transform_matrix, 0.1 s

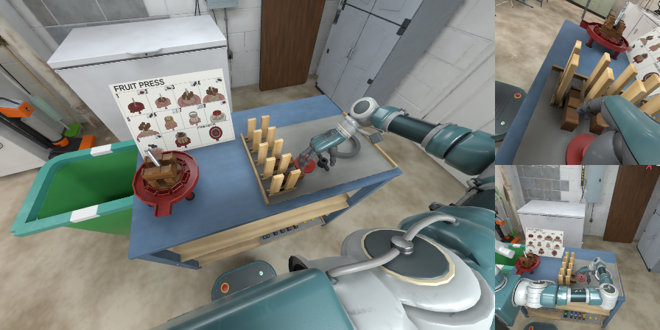R 377 -390 78, -21 5 -98, 26 97 0, 96, tips 15 -12 123, 24 106 124, 6 106 125, -10 40 65, -21 39 59. Base. Head -18 55. Camera 120 -29 590, 54 -18 -82, -32 -95 0
matrix: -0.943 0.258 -0.212 0.377 0.252 0.966 0.054 -0.390 0.219 -0.002 -0.976 0.078; gripper: 0.096; thumb: 0.015 -0.012 0.123; index: 0.024 0.106 0.124; middle: 0.006 0.106 0.125; ring: -0.010 0.040 0.065; little: -0.021 0.039 0.059
base: 0.000 0.000 0.000
head: -0.322 0.962

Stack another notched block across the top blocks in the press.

matrix: -0.943 0.258 -0.212 0.376 0.252 0.966 0.054 -0.390 0.219 -0.002 -0.976 0.078; thumb: 0.015 -0.010 0.124; index: 0.024 0.105 0.125; middle: 0.007 0.105 0.125; ring: -0.010 0.040 0.066
head: -0.321 0.961
